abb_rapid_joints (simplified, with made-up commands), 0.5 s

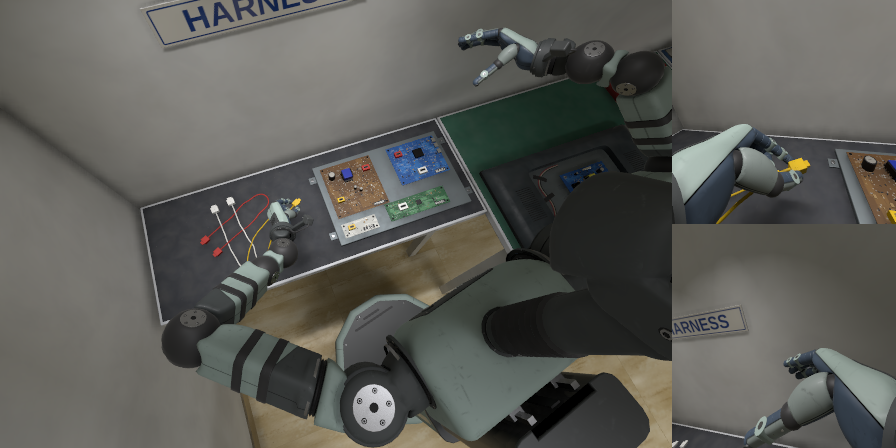R joints 138 92 79 118 51 -9 -10, 479 -306 457, 36 80 -48, 93 -36 9, 81, tips 13 -10 103, 18 89 104, 3 90 105, -11 90 102. L joints 94 44 43 109 -12 36 -22, 547 110 101, 27 -67 -69, -94 -32 -5, 4, tips 12 -27 105, 13 -51 106, 5 -37 55, -8 -35 49. Torso joints 763. Base. Camera 163 221 985, 29 -19 -94, -53 -85 1
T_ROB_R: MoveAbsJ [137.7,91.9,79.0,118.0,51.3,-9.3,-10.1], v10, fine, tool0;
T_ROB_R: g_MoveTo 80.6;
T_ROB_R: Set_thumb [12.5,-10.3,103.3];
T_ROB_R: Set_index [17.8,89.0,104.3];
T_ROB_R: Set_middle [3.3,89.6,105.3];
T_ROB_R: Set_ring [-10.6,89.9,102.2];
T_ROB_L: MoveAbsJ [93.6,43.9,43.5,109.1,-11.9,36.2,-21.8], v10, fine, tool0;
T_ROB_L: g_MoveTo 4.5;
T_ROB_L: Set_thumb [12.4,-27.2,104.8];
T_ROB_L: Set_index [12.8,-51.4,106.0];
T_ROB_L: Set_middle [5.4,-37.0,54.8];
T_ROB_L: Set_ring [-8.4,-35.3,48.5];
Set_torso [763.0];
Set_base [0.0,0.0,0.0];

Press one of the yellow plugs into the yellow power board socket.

T_ROB_L: MoveAbsJ [101.5,39.8,42.8,110.5,-3.2,31.5,-32.3], v80, fine, tool0;
T_ROB_L: g_MoveTo 0.0;
T_ROB_L: Set_thumb [12.9,-35.4,102.3];
T_ROB_L: Set_index [13.9,-44.3,104.0];
T_ROB_L: Set_middle [5.4,-37.1,55.1];
T_ROB_L: Set_ring [-8.4,-34.9,49.3];
Set_base [0.1,0.0,0.0];
